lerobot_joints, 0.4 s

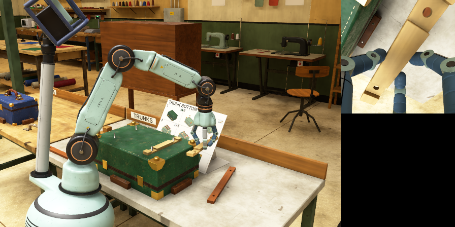R joints 41 12 96 8 64 39, 352 -300 210, 0 0 -100, 12 -99 0, 33, tips 0 -27 147, 19 15 144, -18 15 145. Torso joints 160. Base. Camera -729 -1068 774, 71 63 -31, 66 -75 -1
{"j1.pos": 41.3, "j2.pos": 11.8, "j3.pos": 96.3, "j4.pos": 8.1, "j5.pos": 63.7, "j6.pos": 38.9, "grip.pos": 24, "thumb_x.pos": 0.0, "thumb_y.pos": -26.6, "thumb_z.pos": 147.0, "index_x.pos": 18.9, "index_y.pos": 14.7, "index_z.pos": 144.2, "middle_x.pos": -18.5, "middle_y.pos": 14.6, "middle_z.pos": 144.8, "t1.pos": 159.8, "forward.pos": 0.0, "left.pos": 0.0, "turn_left.pos": 0.0}

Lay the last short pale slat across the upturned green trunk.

{"j1.pos": 31.7, "j2.pos": 1.5, "j3.pos": 105.6, "j4.pos": 6.4, "j5.pos": 63.7, "j6.pos": 51.2, "grip.pos": 13, "thumb_x.pos": 0.0, "thumb_y.pos": -16.7, "thumb_z.pos": 143.6, "index_x.pos": 15.4, "index_y.pos": 9.2, "index_z.pos": 142.1, "middle_x.pos": -14.1, "middle_y.pos": 8.2, "middle_z.pos": 142.3, "t1.pos": 159.8, "forward.pos": 0.0, "left.pos": 0.0, "turn_left.pos": 0.0}
